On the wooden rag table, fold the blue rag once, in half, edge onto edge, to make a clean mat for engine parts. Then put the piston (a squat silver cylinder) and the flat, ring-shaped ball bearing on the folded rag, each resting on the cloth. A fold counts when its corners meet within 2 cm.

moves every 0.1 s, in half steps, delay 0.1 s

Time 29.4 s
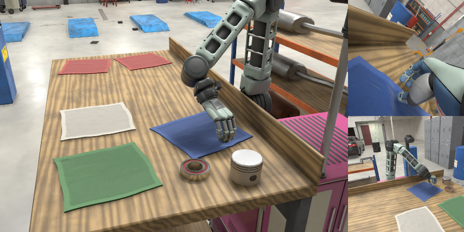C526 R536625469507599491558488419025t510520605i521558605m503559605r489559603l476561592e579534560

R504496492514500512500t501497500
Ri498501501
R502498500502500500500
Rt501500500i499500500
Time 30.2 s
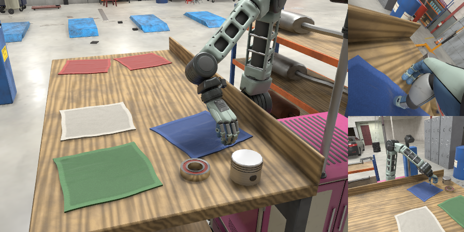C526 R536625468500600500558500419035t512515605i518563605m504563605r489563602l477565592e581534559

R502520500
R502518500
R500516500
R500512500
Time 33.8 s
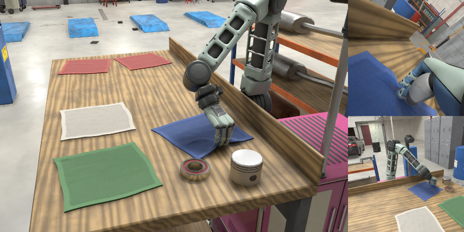C526 R536629469507599490558487419000t513527604i518540605m503539606r489538602l477540592e579534556

R492480514472500480500
R494484514472500480500
R494488514472500480500m502486491e494506476
R492492514474500482500
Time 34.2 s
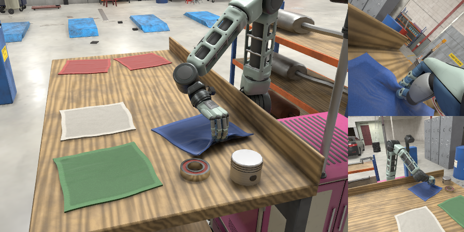C526 R534625471522593470554463424000t513528604i518541605m503539606r489538602l477540592e576534557

R490492514474500482500
R490492516472500480500
R492494516472500480500
R492494514474500482500
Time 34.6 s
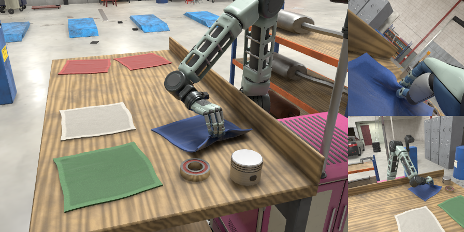C526 R533623473534581452547441434000t513529604i518541605m503539606r489538602l477540592e574536549

R492494512478500484500
R496496510486500490500t506542473
R500498504494498496500
hold
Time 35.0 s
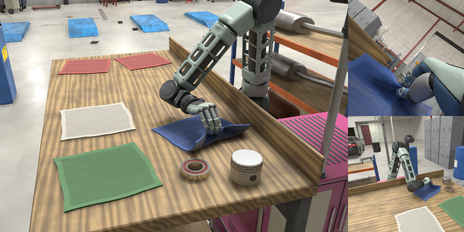C526 R531622476542568440539426445000t514529604i518542605m503539606r489538602l477540592e570539543

hold
hold
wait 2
R492492514
R482488530e496498508
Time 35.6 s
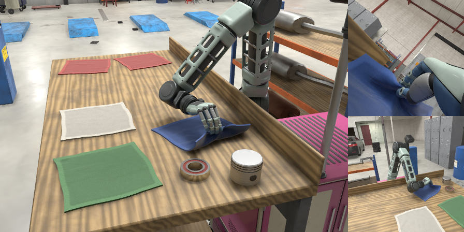C526 R531622476543567440539426446000t514529604i519542606m503539606r489538602l477540592e569539542

R476486540502500500500e494496510
R470488546504500504500e492496516
R464492554512500510500e494492526
R462496558520500514500e498490532
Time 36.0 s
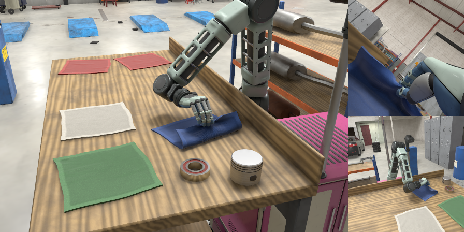C526 R523620487541571443542430442000t514529604i519542606m503539606r489538602l477540592e568538546

R460496560522500514500e498490532
R460498560522500514500e498492526
R466502552516500512500
R470508544514500510500
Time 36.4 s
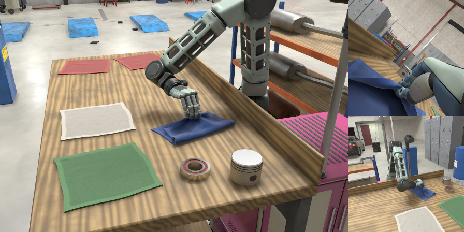C526 R514620500533583454548444433000t514529604i518542605m503539606r489538602l477540592e567536552

R476512536510500508500
R480512532508500506500
R484512526
R488510520
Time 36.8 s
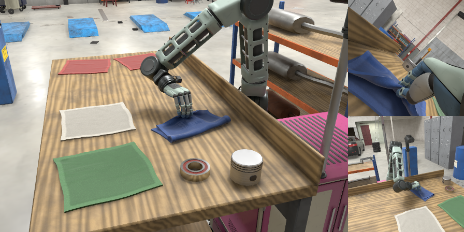C526 R509623506529586459550450430000t514529604i519542605m503539606r489538602l477540592e566537551

R494506512
hold
hold
hold
R498498496e500504488
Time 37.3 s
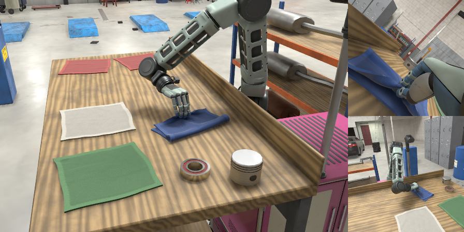C526 R508625508529586459550450429000t514529604i519542605m503539606r489538602l477540592e563538549

R496498492
R498498494
hold
R502498500
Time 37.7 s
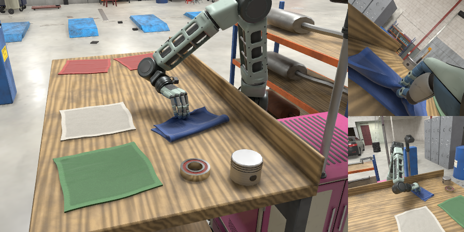C526 R507624507529586459550450430000t514529604i519542605m503539606r489538602l477540592e563538547

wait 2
Rt505540475i495474485m502487492r500501500
Rt503529486i498487493m501497496r499507501l499506501
Rt500504498i499506499m500513499r499516501l498515501
Rt499489501i500517500m500517500r500520500l500521500
Rt499486501i501518499m500519500r501513500l501514500
Rt499484501i500516499m501515499r501509499l501507499
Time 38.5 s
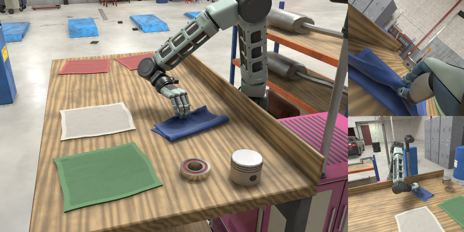C526 R507624507529586459550450430006t513530603i517549605m503549605r488552603l475553593e563538547

Rt500494500i500506500m500507499r501505500l501504499
Rt500499500m500501500r500503500
Ri500498500
Ri500498500
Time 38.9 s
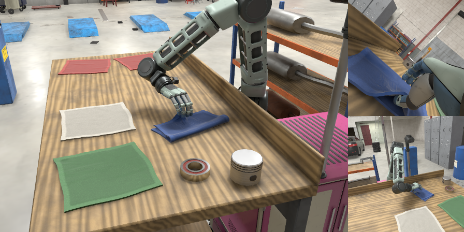C526 R507624507529586459550450429032t512517604i518562605m503562605r489561602l477562592e563538547

R498494506502500502500m500499500
R492488516506500506500
R488478522510500508500
R488468520516500512500
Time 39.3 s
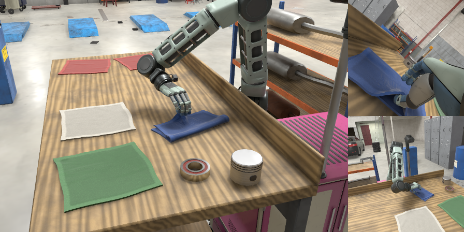C526 R505623510527588462551453428030t512518605i518561605m503561605r489561602l477562592e564538549

R490460516522500516500
R498452508526500518500e536480580
R500450502526500518500
R502454500524500518500
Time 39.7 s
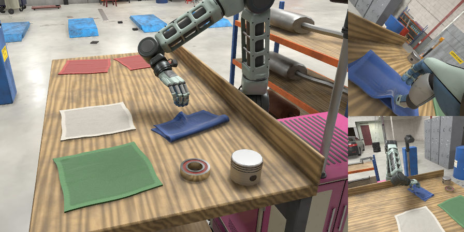C526 R503613513515597480556475421030t512518605i518561605m503561605r489561602l477562592e571533567

R500462500518500514500
R500478500510500508500
hold
hold
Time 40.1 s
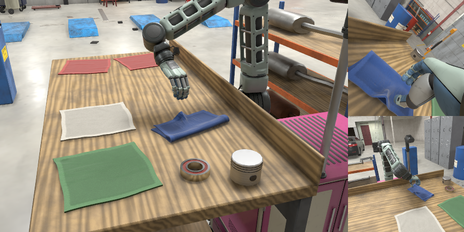C526 R503608513508599489558486419030t512518605i518561605m503561605r489561602l477562592e571532579

R502500500500516500500t500498500i500502500m500502500r500502500l500502500
R504504500502530500500t500490500i500510500m500510500r500511500l500511500
R504504502504536500500t500489500i500512500m500512500r500512500l500512500
R502502500504536500500t500491500m500509500
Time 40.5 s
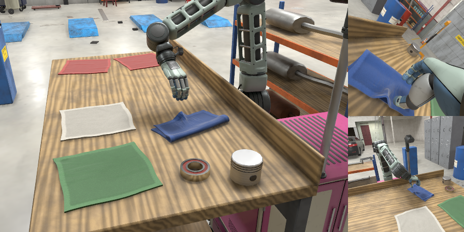C526 R503609513507599489545487412040t512513605i518566605m503566605r489567603l477569592e570532588

R502502502502536500500i500504500
R502502502502536500500
R502502500502536500500
R502504498504536500500
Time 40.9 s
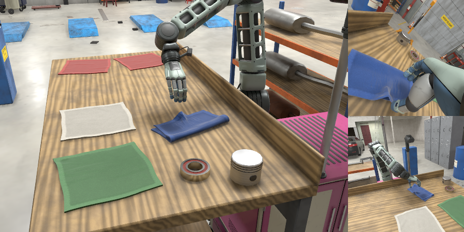C526 R503610513504599490515489402053t512506605i518572605m503572605r489573602l477575592e573534603

R502504500504534500500
R504504500504536500500
R502502500502536500500
R502504500502536500500
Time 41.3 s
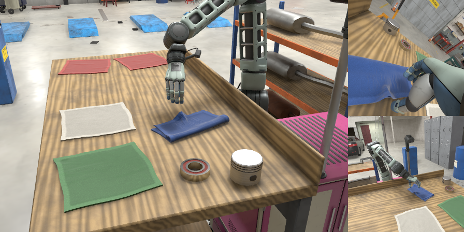C526 R503611513502600492492492401053t512506605i518572605m503572605r489573602l477575592e577534607

R502504500504536500500
R502504500504534500500
R502502500504536500500
R502502500504536500500
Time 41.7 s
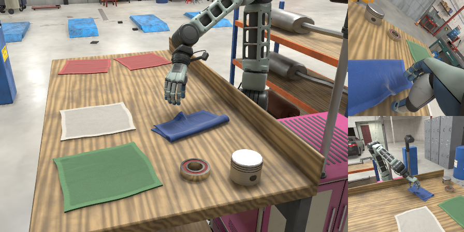C526 R503612513501600493465494406053t512506605i518572605m503572605r489573602l477575592e583534607

R502504500504536500500
R502504500504536500500
R502504500502536498500
R502504500502536498500
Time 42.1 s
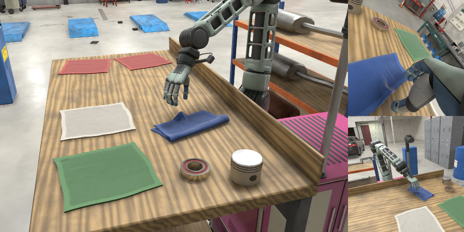C526 R503614513500600496441497419053t512506605i518572605m503572605r489573602l477575592e590534604

R502504500504536500500
R502504498504536500500
R502506500504534500500
R500512500504530500500
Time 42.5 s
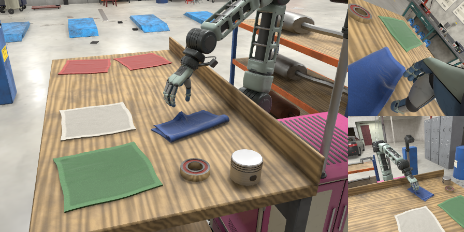C526 R503615513500600499421499438053t512506605i518572605m503572605r489573602l477575592e597534597

R500524500502518500500
R502530500
R502520500
R502506500
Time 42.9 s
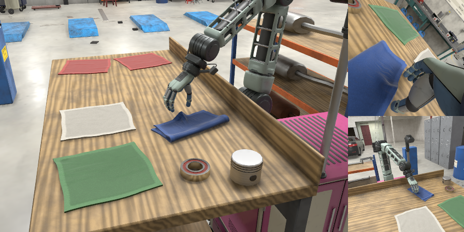C526 R503621514500600500415500447053t512506605i518572605m503572605r489573602l477575592e598533592

hold
hold
R502514498
R504528496
R504530498
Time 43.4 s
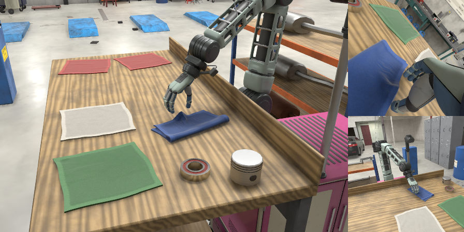C526 R503622513500600500415500447053t512506605i518572605m503572605r489573602l477575592e597533591

R502526500
R502524500
R502518500
R502508500
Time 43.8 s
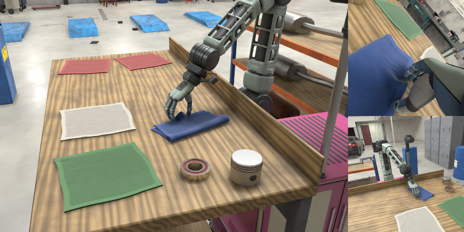C526 R503629513500600500415500447053t512506605i518572605m503572605r489573602l477575592e595533588

R502502500
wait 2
Rt500491500i500509500m500508500r500508500l500507498
Rt501480498i500518499m500517500r500513500l500512495
Rt501478496i500520497r500516500l500511495
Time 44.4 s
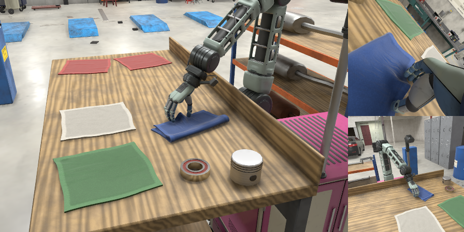C526 R503630513500600500415500447056t512505605i518573605m503574605r489574602l477576591e595532588

Rt501489498i500516495l500507496
Rt500499500i500508496
hold
Ri500503498
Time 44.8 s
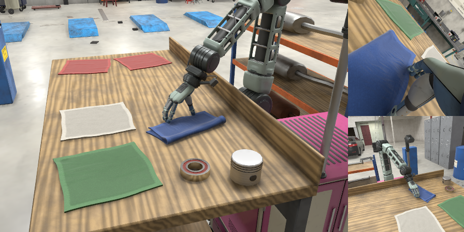C526 R503630513500600500415500447080t513488603i518593603m503589605r489590602l477585587e595532588

hold
Ri500502499
Ri500501499
Ri500501499
R500490500t500509502i500490503m500492500r500491500l500492504
R498474498500502500500t500512502i500487502m500488500r500488500l500489504
R498470494500510500500t500514501i500488501m500488500
R494476492500522500500t500511500i500493499m500490500r500490499l500497501
